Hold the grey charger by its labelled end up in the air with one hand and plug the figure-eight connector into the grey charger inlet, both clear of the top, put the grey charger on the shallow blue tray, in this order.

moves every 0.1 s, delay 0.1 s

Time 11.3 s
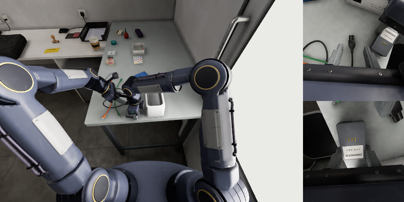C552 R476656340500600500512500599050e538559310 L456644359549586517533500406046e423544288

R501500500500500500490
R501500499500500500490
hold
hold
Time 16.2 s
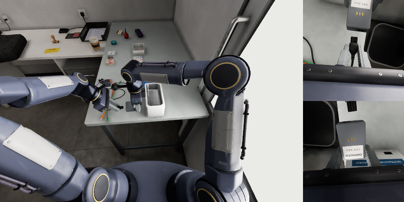C552 R479637342500600500485500599049e545554306 L453636338551585509517500402019e420538271

hold
L501499499
hold
hold
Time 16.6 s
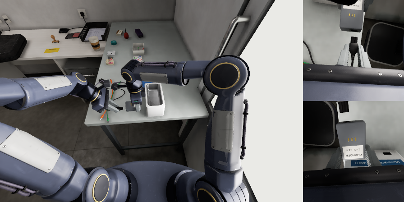C552 R479637342500600500485500599049e544554306 L454635336551585507515500401019e419537269

hold
L505500500
L508500500
L508500500
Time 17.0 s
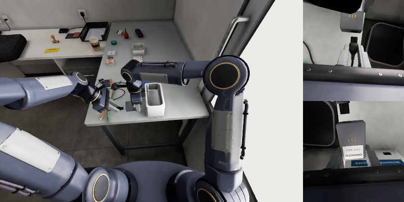C552 R479637342500600500485500599049e544554306 L455635336551586507515500401019e420537269

L505499500
L504499500
L504499500
L503499499
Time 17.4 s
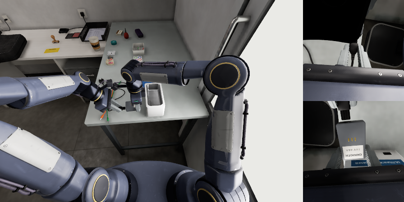C552 R479637342500600500485500599049e544554306 L457635337551586507515500401019e420538270

L503499499
L503499499
L503499499
L503499500
